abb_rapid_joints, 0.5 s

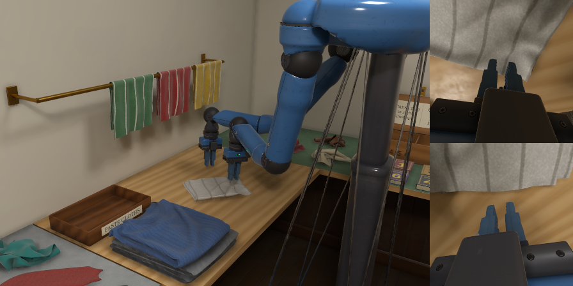R joints -13 27 68 2 -93 -132, 586 -91 72, 2 4 -100, 57 82 4, 16. L joints -37 10 92 -5 -102 1, 423 -25 72, 4 6 -100, -57 -82 -8, 16. Torso joints 751. Base. Camera -337 1344 769, 50 -80 -33, -84 -54 2
T_ROB_R: MoveAbsJ [-13.1,26.8,67.6,1.7,-92.9,-131.9], vmax, fine, tool0;
T_ROB_R: g_MoveTo 16.1;
T_ROB_L: MoveAbsJ [-37.4,10.4,91.5,-4.6,-102.1,1.4], vmax, fine, tool0;
T_ROB_L: g_MoveTo 15.9;
Set_torso [751.2];
Set_base [0.0,0.0,0.0];

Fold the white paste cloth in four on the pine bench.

T_ROB_R: MoveAbsJ [-12.8,31.5,60.0,1.9,-89.5,-133.1], vmax, fine, tool0;
T_ROB_L: MoveAbsJ [-29.7,15.6,84.7,-3.1,-100.1,-4.8], vmax, fine, tool0;
Set_base [0.0,0.1,0.0];
